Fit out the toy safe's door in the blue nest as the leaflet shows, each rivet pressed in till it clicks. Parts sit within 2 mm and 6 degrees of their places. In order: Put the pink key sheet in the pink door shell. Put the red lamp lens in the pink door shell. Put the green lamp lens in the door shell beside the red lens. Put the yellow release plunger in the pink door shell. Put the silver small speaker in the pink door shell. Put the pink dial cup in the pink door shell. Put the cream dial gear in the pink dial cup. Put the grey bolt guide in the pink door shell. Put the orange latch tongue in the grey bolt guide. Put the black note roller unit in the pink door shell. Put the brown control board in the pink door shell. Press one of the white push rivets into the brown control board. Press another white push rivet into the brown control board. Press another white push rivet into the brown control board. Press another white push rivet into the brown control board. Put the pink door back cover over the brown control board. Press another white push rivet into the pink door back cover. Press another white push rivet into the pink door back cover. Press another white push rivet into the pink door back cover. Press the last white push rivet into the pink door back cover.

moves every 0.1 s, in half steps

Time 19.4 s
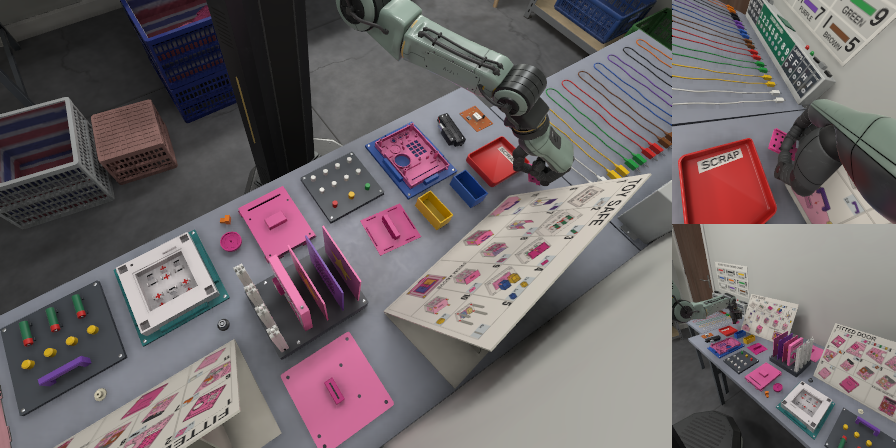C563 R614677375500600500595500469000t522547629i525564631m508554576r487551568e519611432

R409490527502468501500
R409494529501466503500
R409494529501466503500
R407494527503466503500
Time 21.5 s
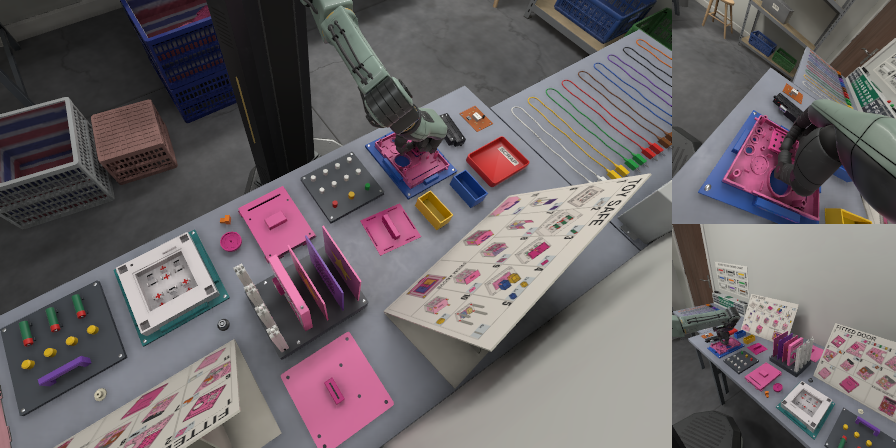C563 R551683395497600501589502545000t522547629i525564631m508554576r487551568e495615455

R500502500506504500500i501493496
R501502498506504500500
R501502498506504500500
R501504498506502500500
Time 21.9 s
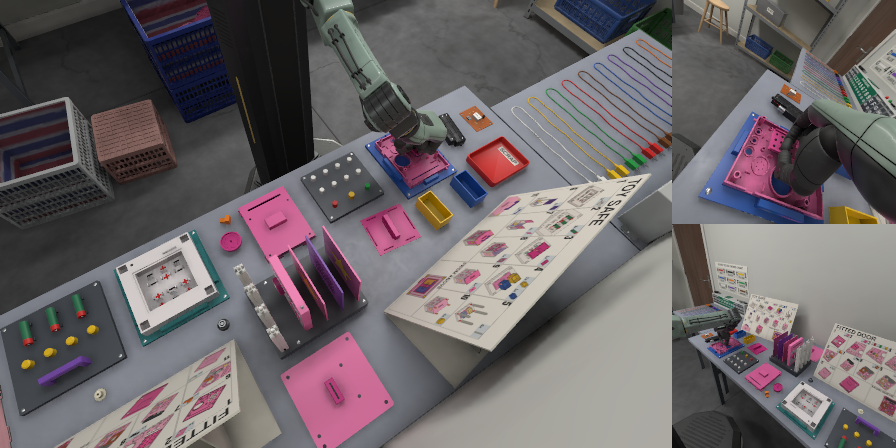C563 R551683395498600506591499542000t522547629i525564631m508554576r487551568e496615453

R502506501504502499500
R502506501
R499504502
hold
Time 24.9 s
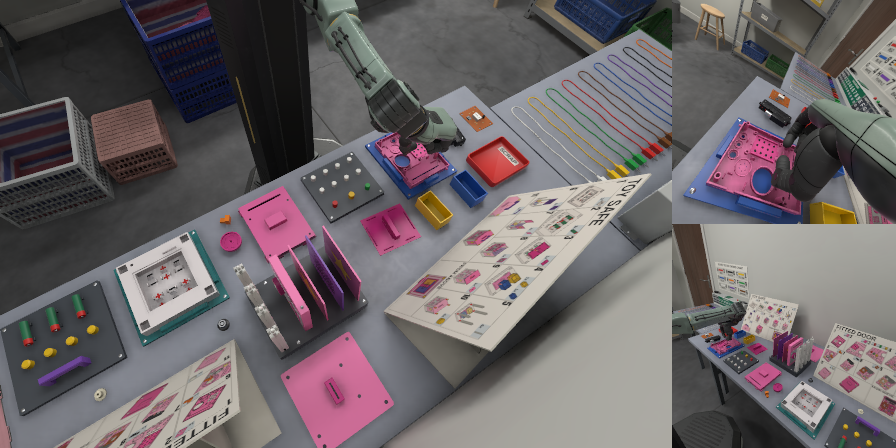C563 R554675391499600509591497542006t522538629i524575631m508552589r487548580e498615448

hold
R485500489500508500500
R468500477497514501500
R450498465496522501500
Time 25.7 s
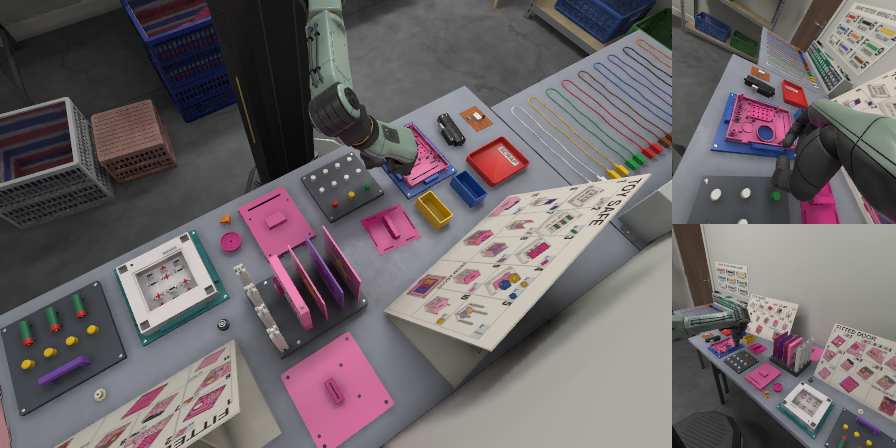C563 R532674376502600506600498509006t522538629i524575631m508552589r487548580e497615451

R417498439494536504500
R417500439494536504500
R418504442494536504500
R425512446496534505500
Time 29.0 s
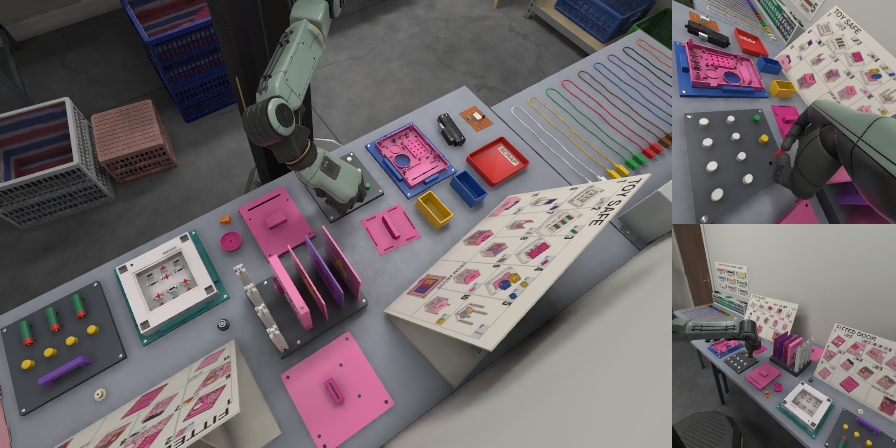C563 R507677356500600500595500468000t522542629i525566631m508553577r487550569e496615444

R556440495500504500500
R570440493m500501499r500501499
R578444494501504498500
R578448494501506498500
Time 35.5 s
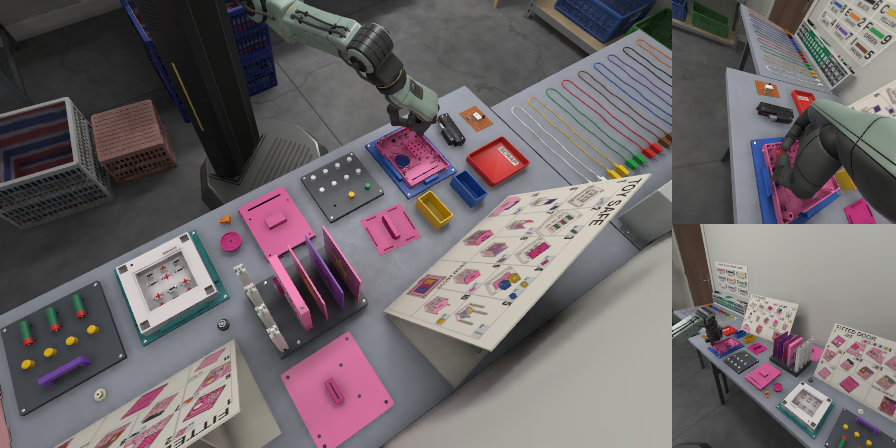C563 R550679409498600503599503485000t522542629i525566631m508554576r487551567e463633468

R499520502
R500518500
R500516500
R500514500
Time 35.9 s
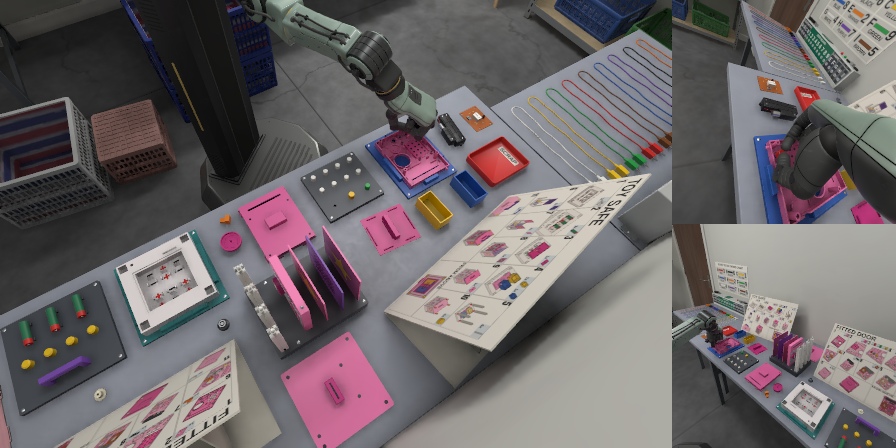C563 R550683409498600503599503485000t522542629i525566631m508554576r487551567e462633469

R500510500
R500508500
R500506500
R500504500
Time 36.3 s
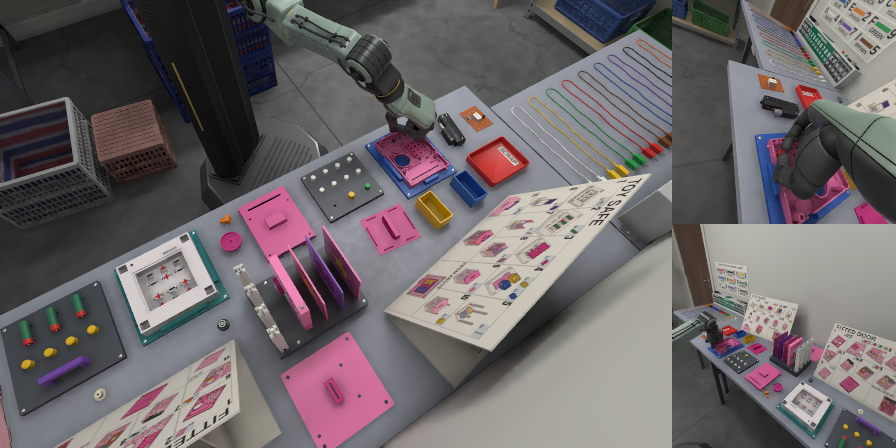C563 R550684409498600503599503485000t522542629i525566631m508554576r487551567e462633469

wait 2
Rt501504499i501497499
Rt500501500i500499500
Rt500499500i500501500
hold
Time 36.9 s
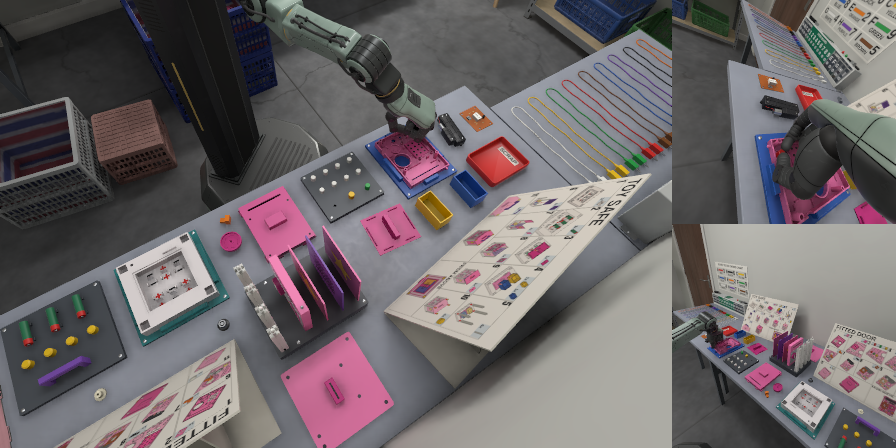C563 R550684409498600503599503485000t522542629i525567631m508554576r487551567e462633469

Rt500498500i500502500
Rt500498500i500502500
Rt500494500i499506500m500500501r500500501
Rt500493501i499507500m500499506r500498506
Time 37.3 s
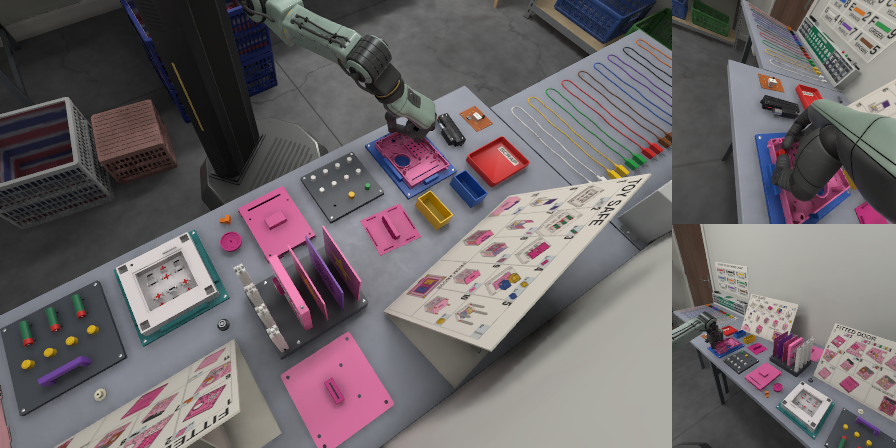C563 R550684409498600503599503485006t522538628i524571631m508554576r487551568e462633469

Rt500494501i499505500m500499507r500499506
Rm500500507r500499506
R499500502t500497500m499500507r500499506
R499496502t500498500m499499506r500499505
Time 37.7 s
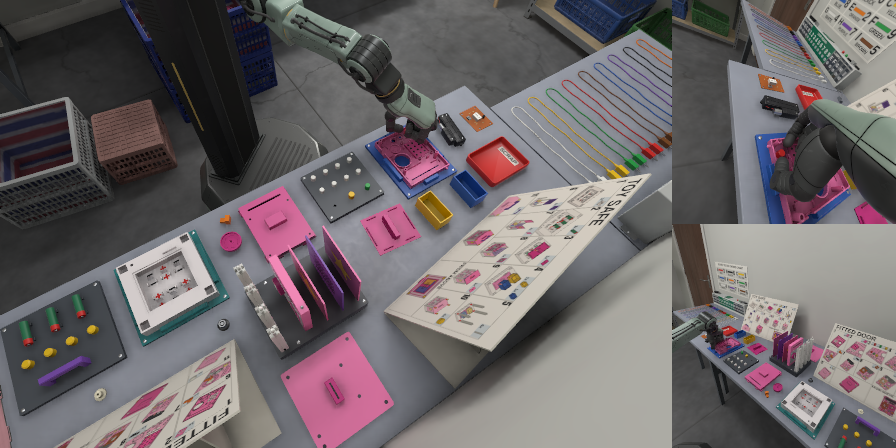C563 R550684409498600503599503485011t522534629i524575631m508553586r487549577e462633469

R500492500m500500503r500499504
R500486500t500502500m500500502
R500478497t500504500
R498472493t500504500
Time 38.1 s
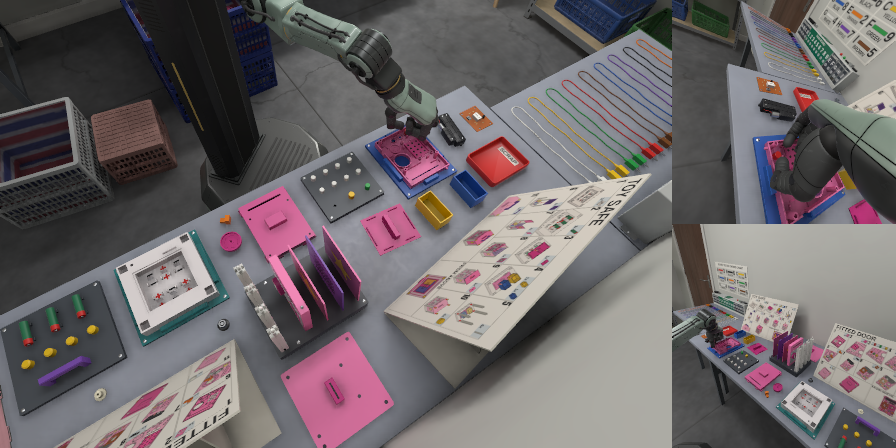C563 R550680408498600503599503485009t522536629i524575631m508553589r487548579e462633469

R488470479500502500500t500503500m500500501
R474470461500506500500
R463478443500508500500
R455486430498508499500
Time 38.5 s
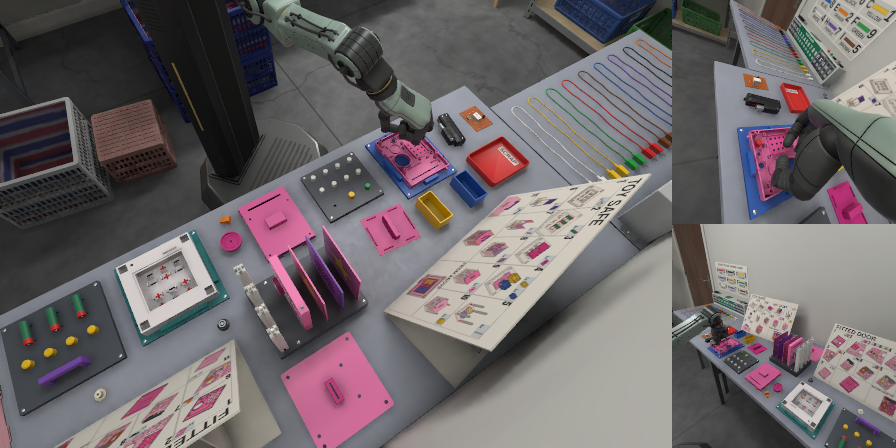C563 R543675398499600503598502481007t522538629i524575631m508553589r487548579e463633466

R451494424498508499500
R451498424498508499500
R453500423497510500500
R451502422497510500500
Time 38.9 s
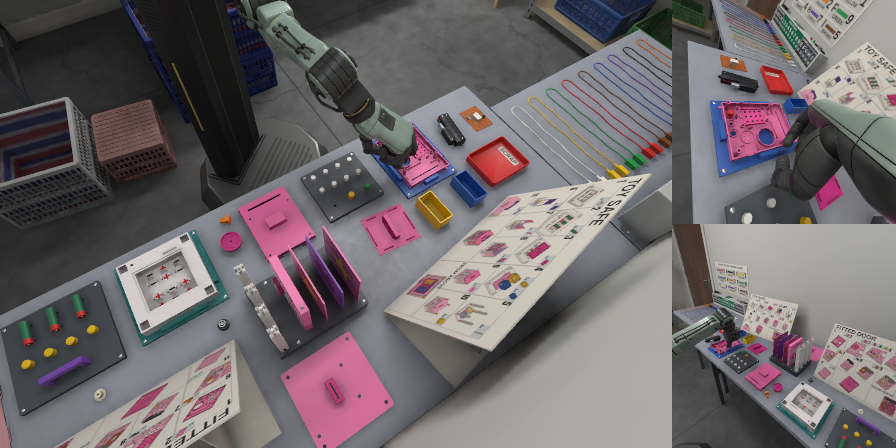C563 R532674381500600502597500474007t522538629i524575631m508553589r487548579e462631459

R453510428497508500500
R459522438497508500500
R472530454
R486530475497504500500
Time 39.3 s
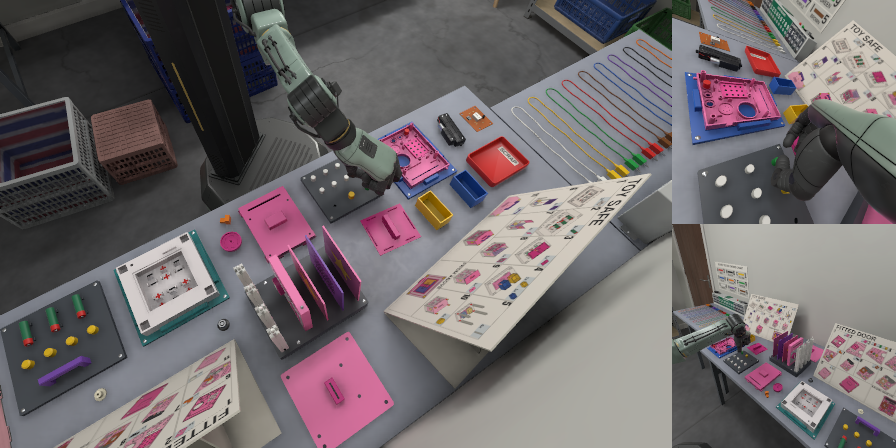C563 R524679369500600501595500470007t522538629i524575631m508553589r487548579e462630453

R494528491
R498526499
R499520502
R499512502
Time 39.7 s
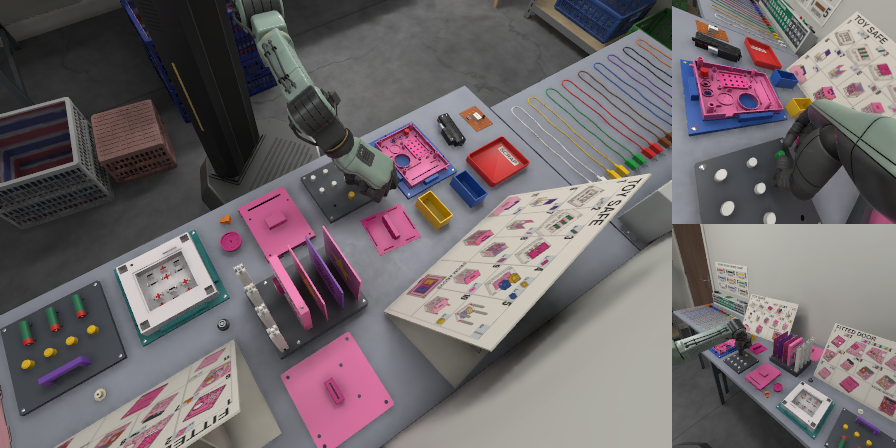C563 R523684368500600500595500469007t522538629i524575631m508553589r487548579e462630453

R500508500
hold
hold
hold
Rt500502500i500496500
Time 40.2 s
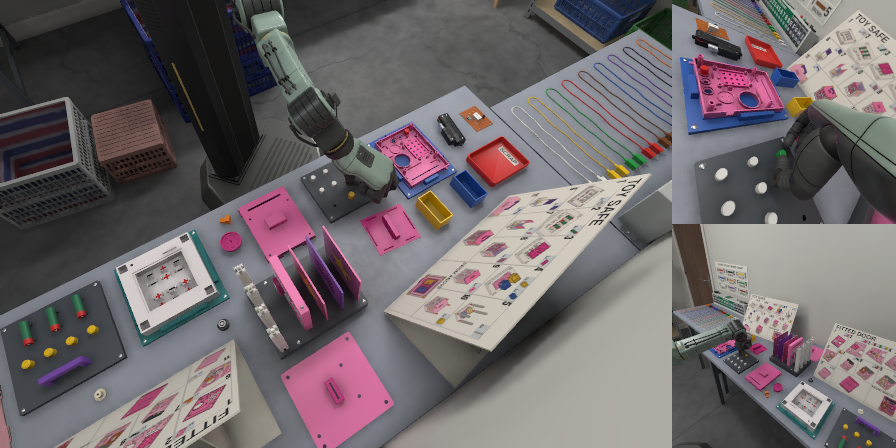C563 R524685368500600500595500469007t522538629i524575631m508553589r487548579e462630453

Rt500503500i501495500
Ri501494500
Rt500503500i501494500
Rt500503500i500494500
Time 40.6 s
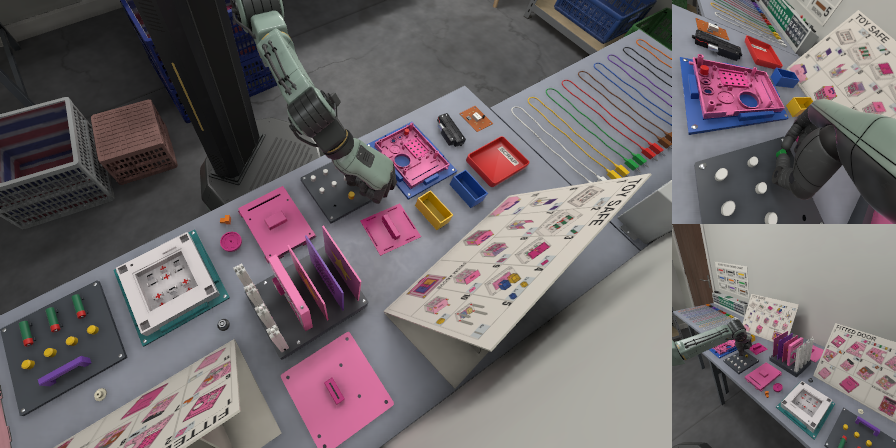C563 R524685368500600500595500469000t522541629i525568631m508553589r487548579e462630453

Rt500499500i500494500
Rt500501498i500498498
Rt501504497i501497496m500500497r500500497
Rt501507496i501496496m500500496r500500496
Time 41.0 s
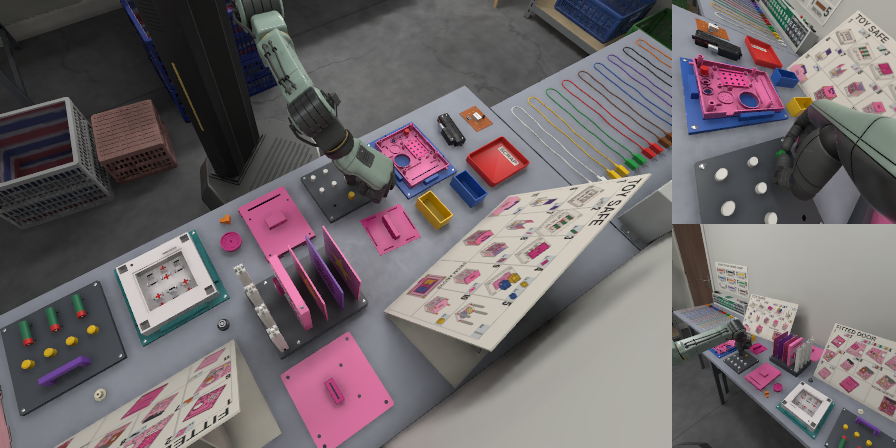C563 R524685368500600500595500469000t522541628i525566630m508553588r487549578e462630453

Rt500503499i500499499
Rt500504499i500497499m500500496r500500497
Rt501505499m500500496r500500497
Ri501496498m500500496r500500497
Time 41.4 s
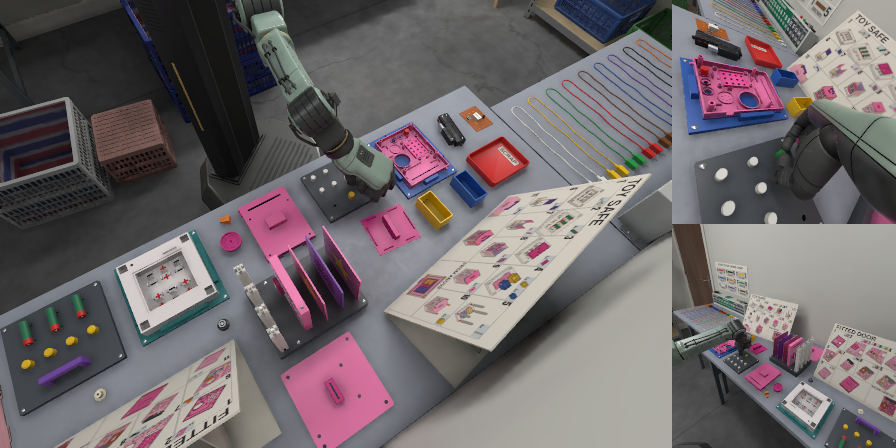C563 R523685368500600500595500469000t522542628i525566630m508553583r487549574e462630453

Rt501506498i501495498m500500496r500501497
Ri501494498m500500496r500501497
R500496500
R500484500m500501497r500501497
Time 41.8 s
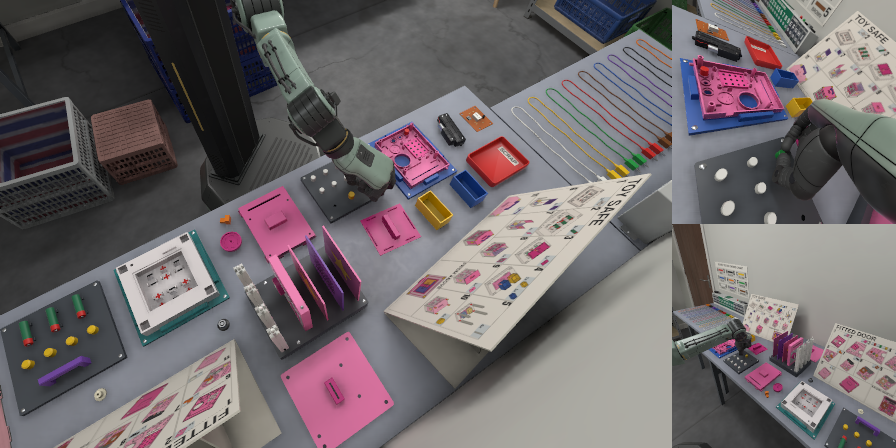C563 R523684368500600500595500469000t522541629i525566631m508553578r487550570e462630453

R506470509
R514458525
R526458546t501507497m500500499r500502499
R541468570
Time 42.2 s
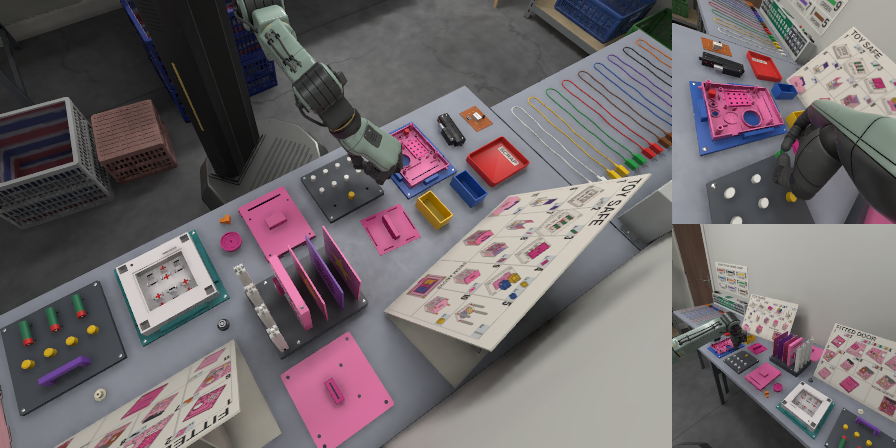C563 R528676376500600500595500469000t522541629i525566631m508554576r487551568e462631456

R549480586
R551488590503498500500
R552494591
R552500588
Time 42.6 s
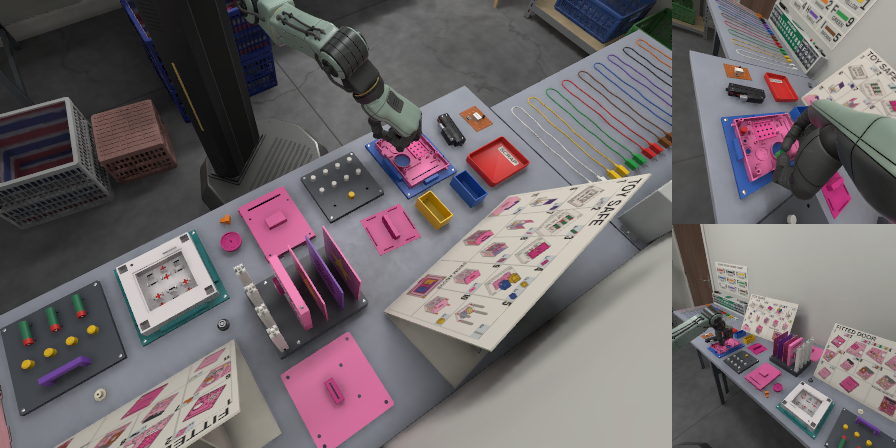C563 R540673396500600501595500469000t522542629i525566631m508554576r487552568e460633467

R543510576
R531526555
R518534533
R506528512
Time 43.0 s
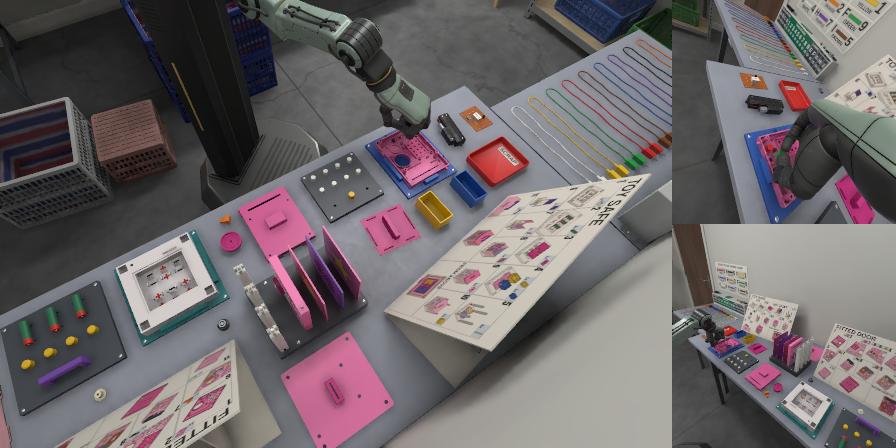C563 R546679406500600501595500469000t522542629i525566631m508554576r487552568e458634473

R502518501
hold
hold
hold
R500504500
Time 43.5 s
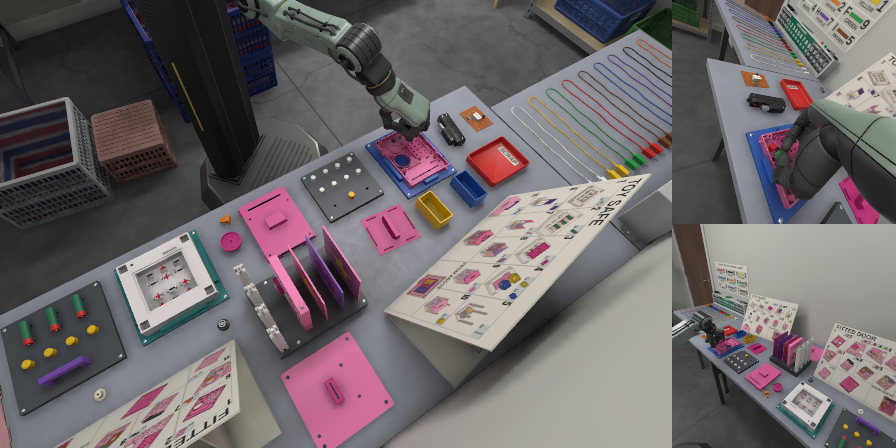C563 R546680406500600501595500470000t522542629i525566631m508554576r487552568e458634473

R498508499503500500500
R498510499
R500512500503502500500
R500512500
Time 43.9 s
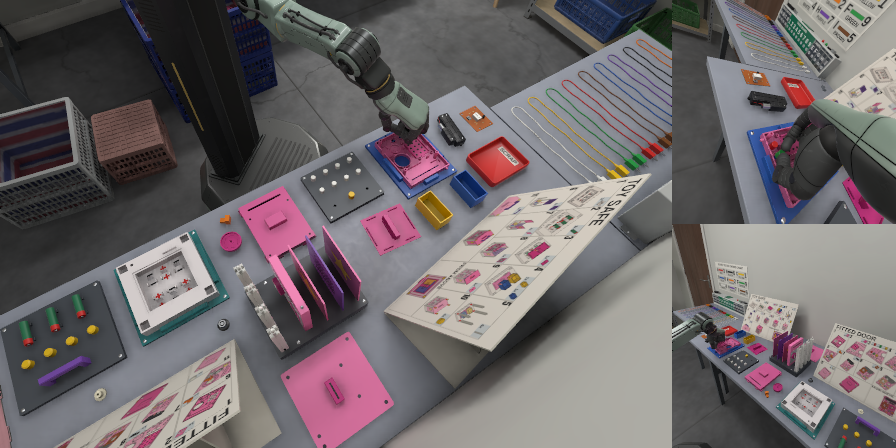C563 R546683406501600503595500469000t522542629i525566631m508554576r487552568e458634473

R500510500500500500500
R500508500
R500506500
hold
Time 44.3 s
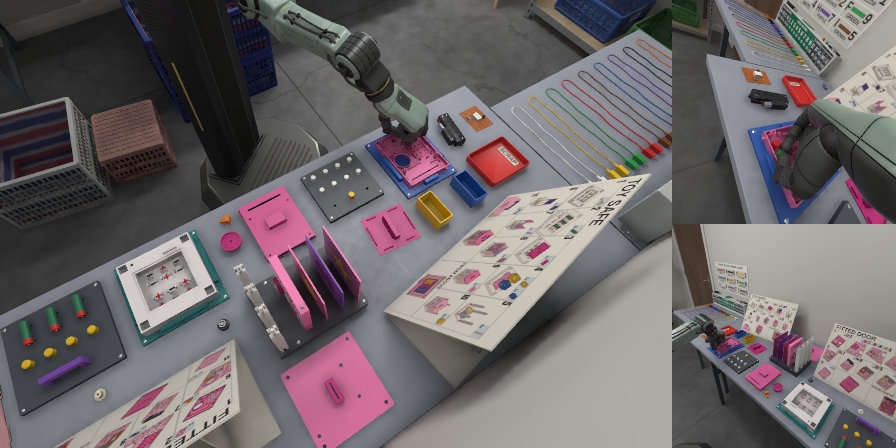C563 R546684406501600503595500469000t522541629i525566631m508554576r487552568e458634473

hold
Rt500503499i500497499
Rt500500499i500499500
Rt500499500i500501500
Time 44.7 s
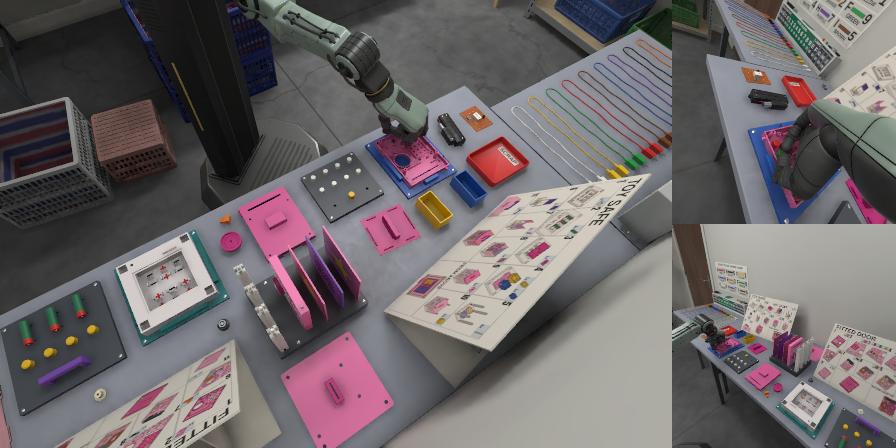C563 R546684406501600503595500469000t522541629i525565631m508554576r487552568e458634473

Rt500499500
Rt500499500i500502500
Rt500498500i499503500
Rt500494501i499507501m500500501r500500501
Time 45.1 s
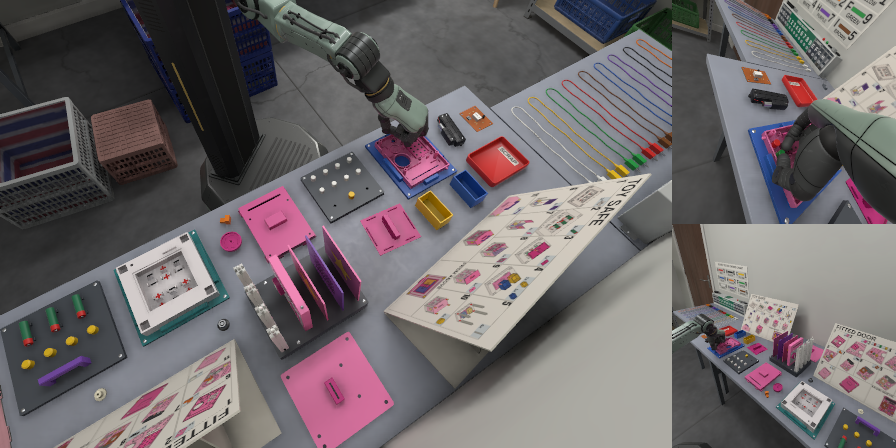C563 R546684406501600503595500469001t522540628i525567630m508554576r487552568e458634473

Rt500490502i498513501m500499506r500498505
Rt500490502i498513500m500500507r500499506
Rt501492501i499510500m500500507r500499506
R499502502i500503500m500500507r500499506
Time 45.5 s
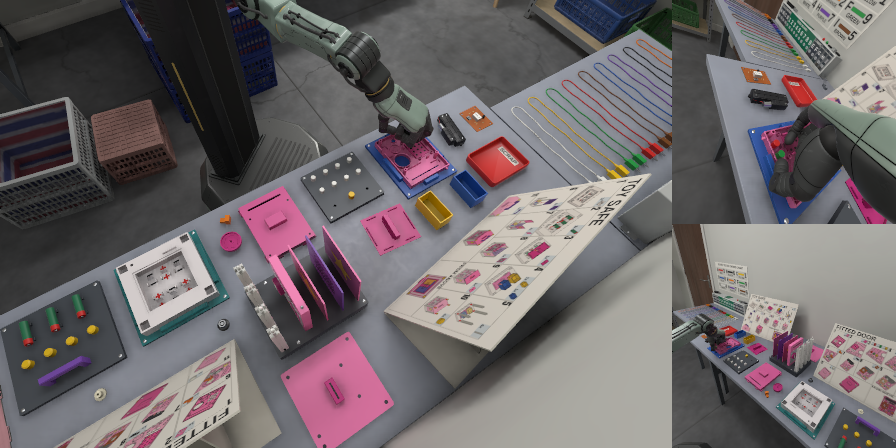C563 R546684406501600503595500469017t522531629i523581630m508553584r487551574e458634473

R499498502t500497500i500497500m500499506r500498505
R500492500t500499499r500498504
R500484500t499502500i500496500
R498476496t500505499m500500501
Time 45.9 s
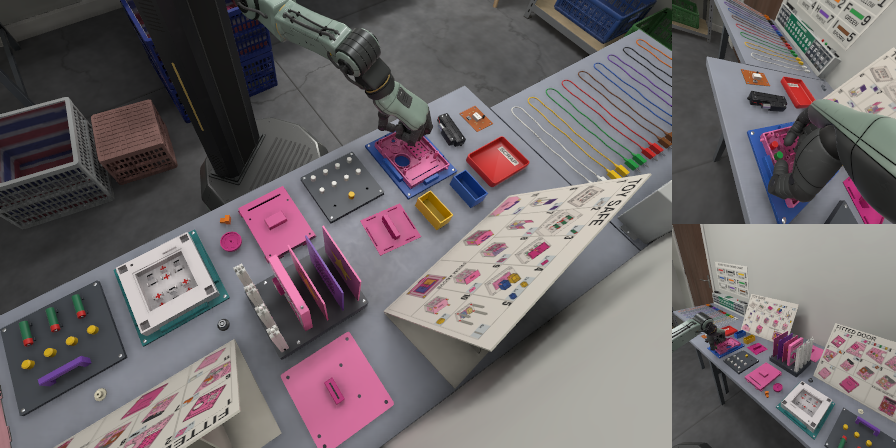C563 R546682406501600503595500469015t522531629i523577631m508552589r487548579e458634473

R494470491t500506499i500499500
R485470477t500505499
R470472456t500503500
R456480438499500502500t500501501
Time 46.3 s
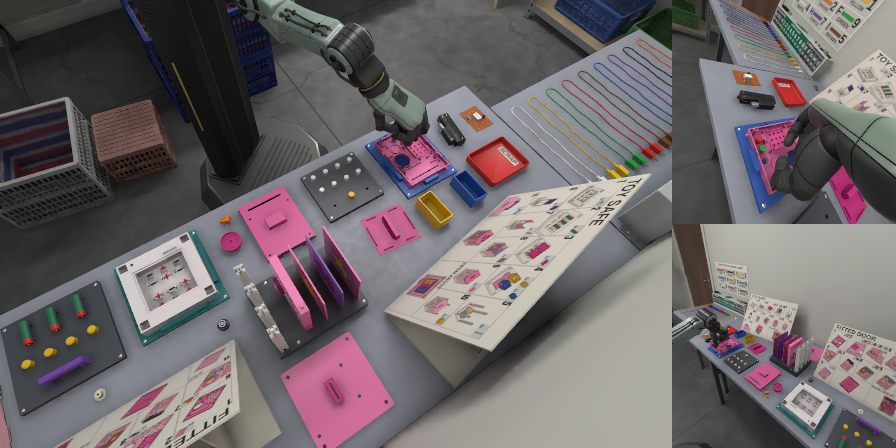C563 R541675399501600503595500469009t522536628i523577631m508552589r487548579e459634470

R447488424
R443496418
R443498418497500500500
R442500417
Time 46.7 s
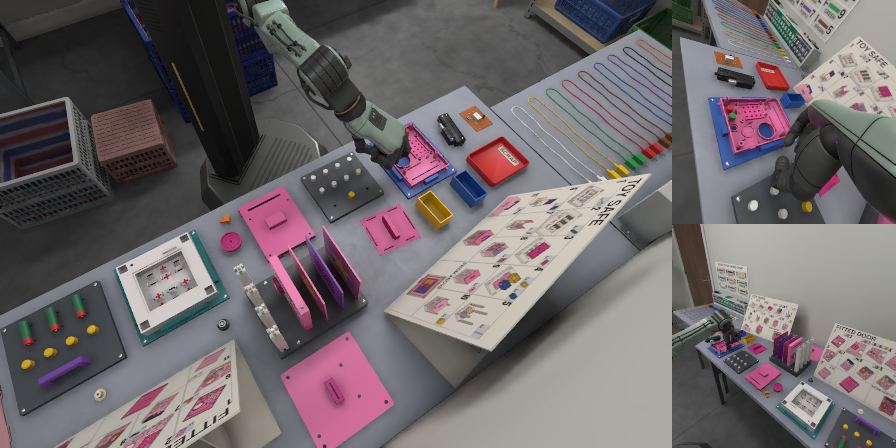C563 R528674381501600501595500469009t522536629i523577631m508552589r487548579e460632462

R442502417
R447508424499500502500
R454520431
R465528449498500503500
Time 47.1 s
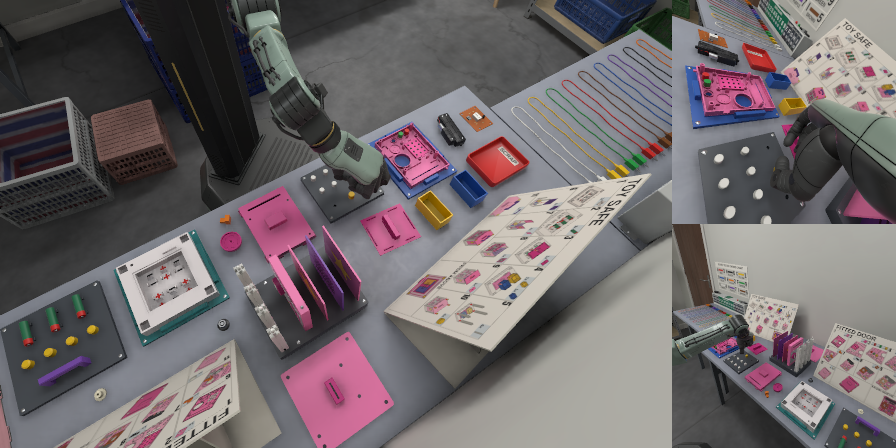C563 R516678365500600501595500469009t522536629i523577631m508552589r487548579e460630451

R479532472
R491530488497500500500
R497526498
R500520500
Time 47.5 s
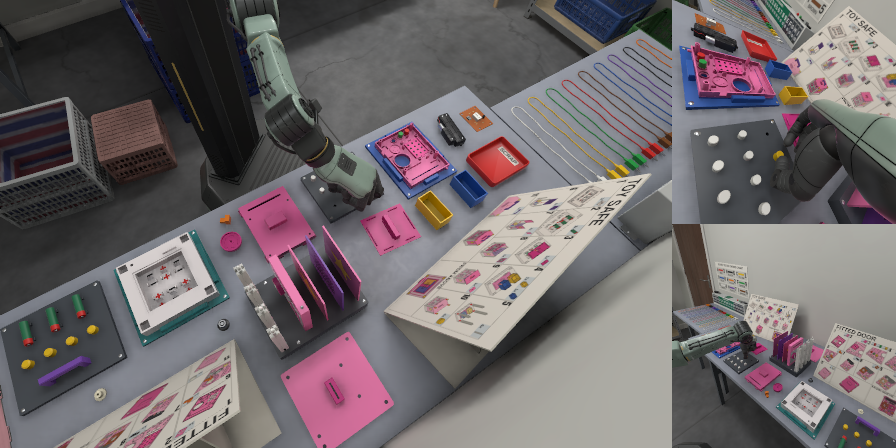C563 R514684362500600501595500469009t522536629i523577631m508552589r487548579e460629449

R500514500
R500508500
hold
hold
R502500501
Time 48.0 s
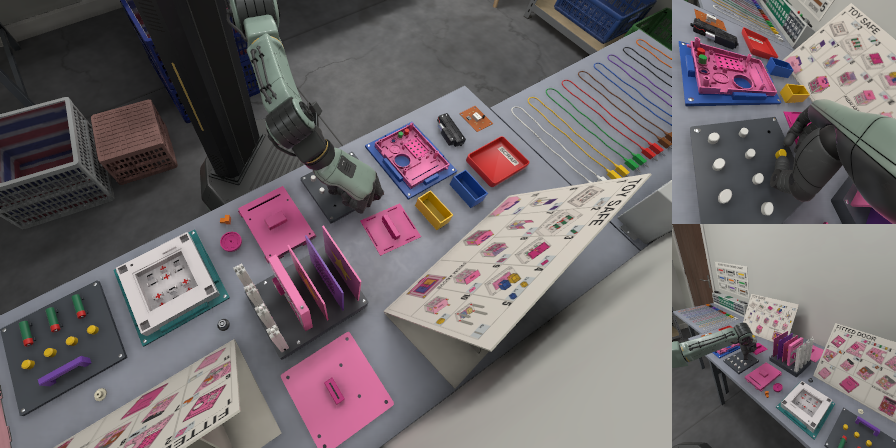C563 R514685362500600500595500469009t522536629i523577631m508552589r487548579e460629449

hold
Rt500502500i501496500
Rt500504500i501495500
Ri501495500
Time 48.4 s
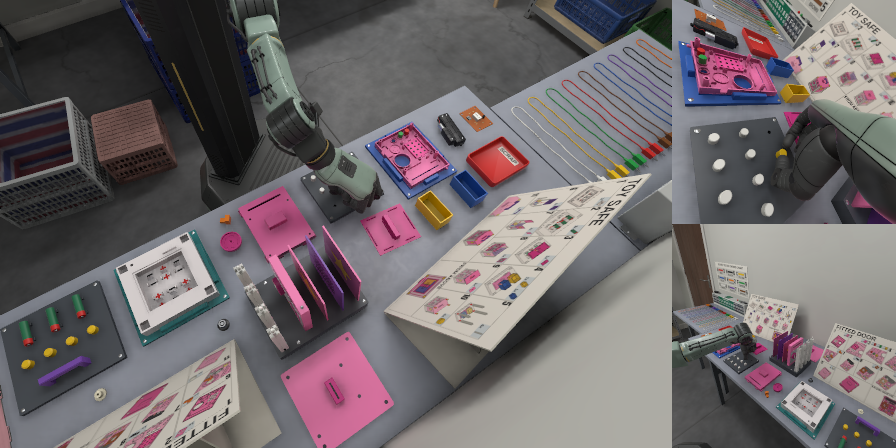C563 R514685362500600500595500469005t522539629i524573631m508552589r487548579e460629449

Ri500495500
Rt500497500i500495500
Ri500495500
Ri501495500
